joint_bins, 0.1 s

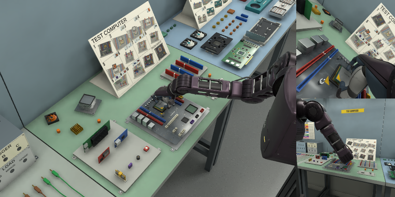R joints 9 33 -11 93 13 -64 36, 494 -314 17, 0 0 -100, 93 -36 0, 22, tips 14 15 91, 14 61 92, 5 38 52, -8 35 47, -18 35 43. Torso joints 796. Base. Camera 292 618 1043, 19 -67 -72, -96 -27 0

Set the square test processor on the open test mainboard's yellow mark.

128 128 128 126 128 129 128 21 128 128 128 128 128 128 128 128 128 128 128 128 128 128 128 128 128 128 128
